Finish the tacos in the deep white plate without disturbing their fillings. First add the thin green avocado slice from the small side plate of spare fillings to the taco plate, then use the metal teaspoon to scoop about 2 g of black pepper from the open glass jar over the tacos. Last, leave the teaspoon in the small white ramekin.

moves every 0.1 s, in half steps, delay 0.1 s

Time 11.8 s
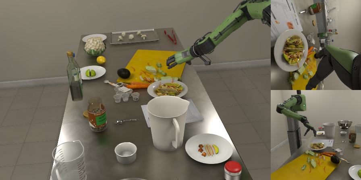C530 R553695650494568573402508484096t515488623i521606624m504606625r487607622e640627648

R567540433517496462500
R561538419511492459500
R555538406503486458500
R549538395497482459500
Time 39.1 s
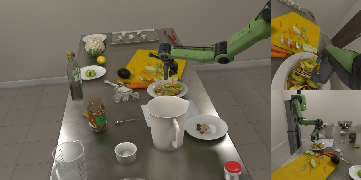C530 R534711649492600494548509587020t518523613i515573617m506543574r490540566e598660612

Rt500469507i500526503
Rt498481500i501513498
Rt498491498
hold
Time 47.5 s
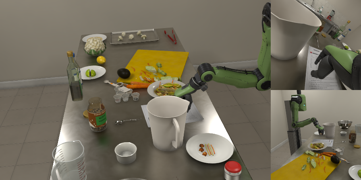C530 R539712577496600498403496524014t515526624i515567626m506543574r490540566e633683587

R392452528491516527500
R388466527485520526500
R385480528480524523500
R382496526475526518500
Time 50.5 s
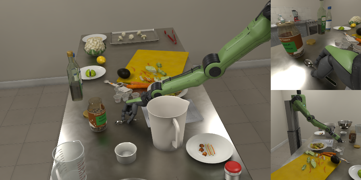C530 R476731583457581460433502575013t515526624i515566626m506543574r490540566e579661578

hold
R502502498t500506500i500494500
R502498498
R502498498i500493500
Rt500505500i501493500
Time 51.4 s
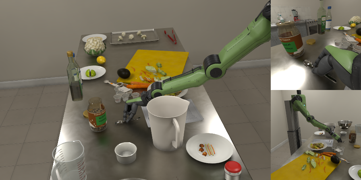C530 R476731583458581460434503575000t515536625i516555626m506543574r490540566e580662578

Rt501505498i501494498r500500499
Rt501508497i501492497m500500497r500500497
hold
Ri501494498m500500497r500500497
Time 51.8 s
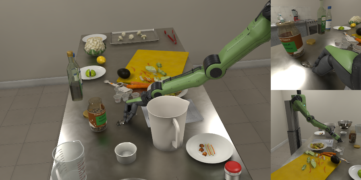C530 R476731583458581460434503575000t515538624i517552625m506543572r490540564e580662578

Rt500504499i500497499m500500497r500500497
Rm500500497
Ri501496499r500501498
hold
Rt501502499i501497499
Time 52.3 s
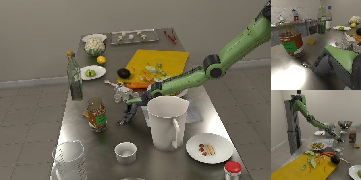C530 R476731583458581460434503575000t515539624i517552626m506543568r490541560e580662578

Rt500501500i500499500
Rt500499500i499501500r500499501
Rt500498500i499502500
Rt500497500i499504500
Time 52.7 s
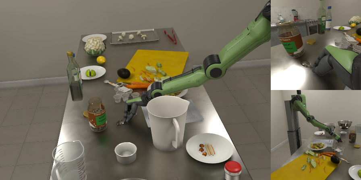C530 R476731583458581460434503575000t515537624i517551626m506543568r490540561e580662578

Rt500496500i499507500
Rt500489500i498520500m500500503r500500502
Rt500491500i498517500m500500505r500500503
Rt500495500i499508499r500500504
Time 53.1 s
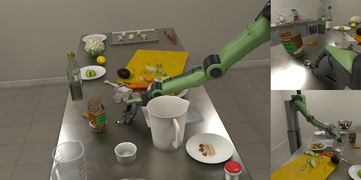C530 R476731583458581460434503575009t515529624i515563626m507543570r490540562e580662578

hold
Rm500500502
Ri500499500r500500501
hold
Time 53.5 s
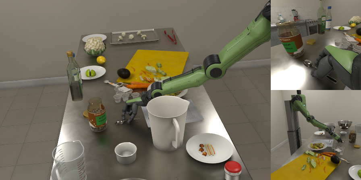C530 R476731583458581460434503575013t515527624i515567625m507543574r490540566e580662578

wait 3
R500500500498502502500
R500500500495504503500
R502502502493506507500
R501500504490508508500
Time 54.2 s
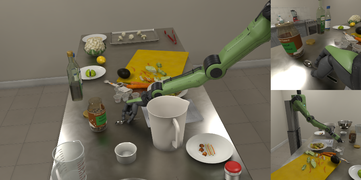C530 R476731583456580459435503576013t515527624i515567625m507543574r490540566e580662578

R501500504490508510500
R501500504490508510500
R503502505491506506500
R502500502493504505500
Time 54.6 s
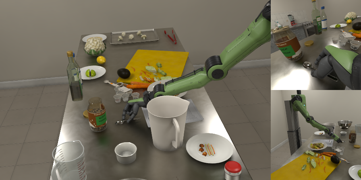C530 R476731584448573456439505579013t515527624i515567625m507543574r490540566e582664579

R500498500497502504500
R500500500
hold
hold
Rt500504500i500496500
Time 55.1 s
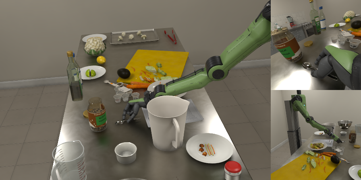C530 R476731584446571455440505580013t515527624i515567625m507543574r490540566e583664579

Rt500505500i500495500
Rt500505500
Rt500504500i500495500
Rt500504500i500495500
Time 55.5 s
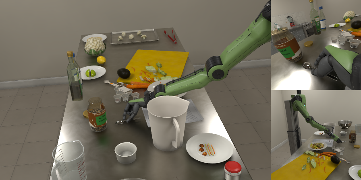C530 R476731584446571455440505580006t515532624i515562625m507543574r490540566e583664579

Rt500504500i501495500
Rt500505500i501495500
Rt500505500i501495500
Rt500505500i500495500
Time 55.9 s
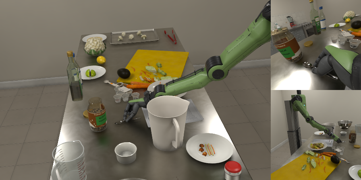C530 R476731584446571455440505580000t515536625i516556626m507543574r490540566e583664579

Rt500503499i500497499
Rt500507497i501493497m500500497r500501498
Ri501493497r500500497
Rt501509497i502491497m500500497r500500497
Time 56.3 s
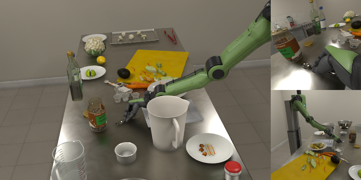C530 R476731584446571455440505580000t515538624i516554625m507543572r490541564e583664579

Rt501508498m500500497r500500497
Rm500500497r500500497
Rm500500497r500500497
hold
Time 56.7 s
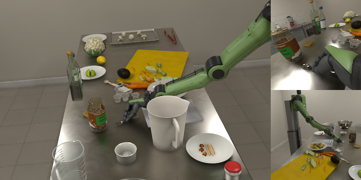C530 R476731584446571455440505580000t515538624i517554626m507543569r490540560e583664579

Rm500500497r500501498
hold
hold
Rm500501498r500501498
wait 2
R500498500
R500492500
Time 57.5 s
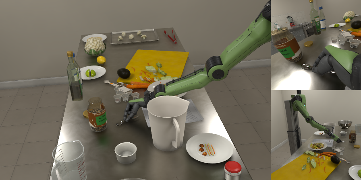C530 R476731584446571455440505580000t515538624i517554626m507544564r490542557e583664579

R500482500
R502474502t502506498i500496499
R503464517500504500500t501504499m500500501r500500501
R506456536498510500500t501505499
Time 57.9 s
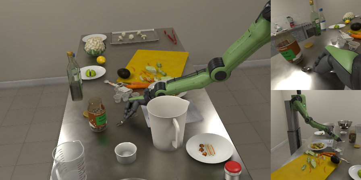C530 R476725586445571456441505581000t515540624i517552625m507544564r490542557e587667581

R508466544496512501500t501506498i501494498
R505484527
hold
Rm500500499
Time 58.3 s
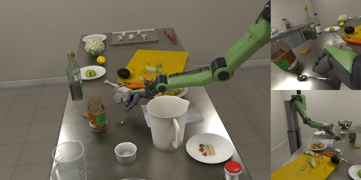C530 R477721592443570458446506584000t515540624i517551625m507544565r490542558e590669584

R500500498500500500500t501503499i500497499
R499498496502498498500t501501500i500500499m500500501r500500501
R497498491505496497500t501495500i499507500m500499505r500499504
R493498483507492495500t500489500i498513500m500498508r500498507
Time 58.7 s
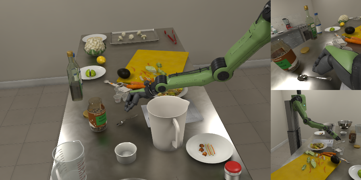C530 R477720591444572458445505583000t515539624i517553625m507544566r490542559e590668584

R490500476512486492500t500489500m500498505r500498507
R489508472515484486500i499508500m500499503
R491520470513484482500m500500502
R494524479508488487500
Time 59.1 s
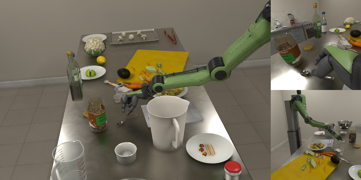C530 R476723585456580460437503577010t515529624i515565625m507542572r490540566e584665580

R497524491m500501501
R500518500m499501501
hold
R500504500
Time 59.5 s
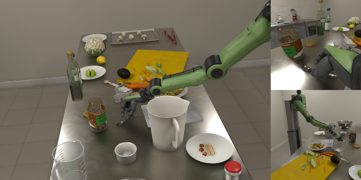C530 R475727584458582460435504576011t515528624i515565625m506543574r490540566e581663579

R500502500
hold
hold
R500500500498502500500t500501500
R498502500495504495500
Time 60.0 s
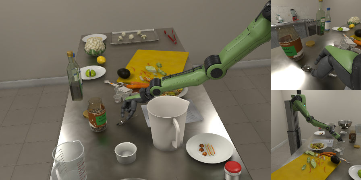C530 R475727584458582460435504576011t515528624i515565625m506543574r490540566e581663579

R498508500492510490500t500506499i500495499m500500498r500501498
R498512500490512490500t500500501i500501500m500500501r500501500
R502516500492508490500t500504499i500497499m500500499r500500499
R502514500497504493500t500500501i500500501m500500501r500500501
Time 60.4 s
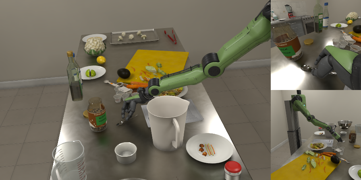C530 R475729584460581458441513580008t515531624i516564625m506543573r490541565e576658578

R502510500t501502499i500499500
R500506500500500500500t500505499i500496499m500500498r500500498
Rt500501500i499500500m500501501r500500501
R500500500t500503499i500497499m500501500r500500499
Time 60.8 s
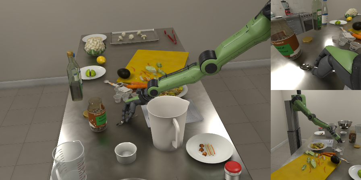C530 R475731584462582457442515580003t515534623i516562624m506543572r490541565e574656578

Rt500504499i500496499m500500497r500500497
Rm500500497r500500497
Rt500498501i500502501m500500502r500500502
Rt500499502i500501502
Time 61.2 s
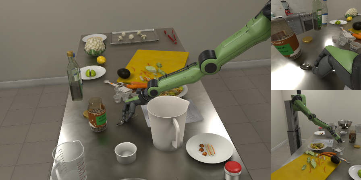C530 R475731584462582457442515580000t515538623i516558624m506544570r490540563e574656578

Rr500500503
Rt500503501i500497501
Rt500505500i500495500
Rt500506500i500494500
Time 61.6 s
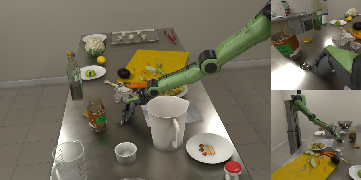C530 R475731584461582457442514580000t515537625i516559626m506544574r490540566e574656578

Rt500505500i501494500
Rt500504499i501496499
Rt501508497i502492497m500500497r500500497
Rt501506497i501494497
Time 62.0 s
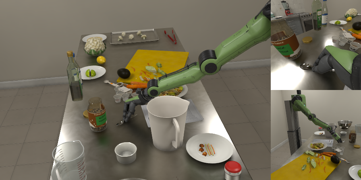C530 R475731584461582457442514580000t515539625i516556627m506544574r490540566e574656578

Rt501506497i500498498m500500497r500500497
Rt501507498i500499499m500500497r500500497
Ri500500499m500500497r500501498
Rt501508498i500500499r500501498
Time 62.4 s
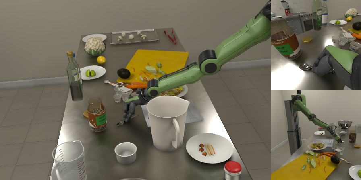C530 R475731584462582457442514580000t515537625i517553626m506544570r490541562e574656578

hold
hold
hold
hold
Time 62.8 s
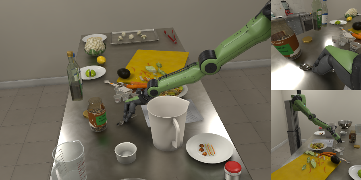C530 R475731584462582457442514580000t515537625i517553626m506544568r490541560e574656578

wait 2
R500498500
R500494500
R498484500
R500474500
